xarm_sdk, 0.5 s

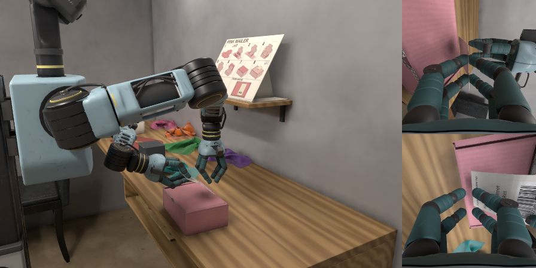R 503 -18 138, 0 0 -100, -98 19 0, 8, tips 19 -12 131, 19 13 131, -19 13 132, -19 -12 131. L 408 -8 159, 91 -12 -39, 39 -5 92, 0, tips 19 5 130, 19 -7 130, -19 -6 130, -19 6 130. Base. Camera 1 -882 528, 46 86 -24, 88 -47 0
right.set_servo_cartesian([502.9, -18.4, 137.9, 179.9, -0.1, -101.1])
right.set_gripper_position(64)
right.move_thumb(18.7, -12.1, 131.1)
right.move_index(18.6, 12.5, 131.3)
right.move_middle(-18.6, 12.8, 131.5)
right.move_ring(-18.6, -12.3, 130.7)
left.set_servo_cartesian([408.0, -8.4, 158.6, 113.0, -0.1, 82.5])
left.set_gripper_position(0)
left.move_thumb(18.6, 4.6, 130.3)
left.move_index(18.6, -6.8, 130.3)
left.move_middle(-18.6, -5.5, 130.0)
left.move_ring(-18.6, 5.7, 130.5)
base.move(0.0, 0.0, 0.0)

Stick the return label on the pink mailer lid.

right.set_servo_cartesian([502.7, -17.7, 136.4, 179.8, -0.1, -103.6])
right.set_gripper_position(58)
right.move_thumb(18.7, -12.8, 131.1)
right.move_index(18.6, 11.8, 131.1)
right.move_middle(-18.6, 13.0, 131.4)
right.move_ring(-18.6, -12.5, 130.8)
left.set_servo_cartesian([411.6, -10.0, 151.0, 113.0, -0.1, 85.1])
left.move_thumb(18.6, -5.1, 125.5)
left.move_index(18.6, 7.4, 123.0)
left.move_middle(-18.6, 10.1, 121.3)
left.move_ring(-18.6, -8.2, 123.0)
base.move(0.0, -0.1, 0.0)
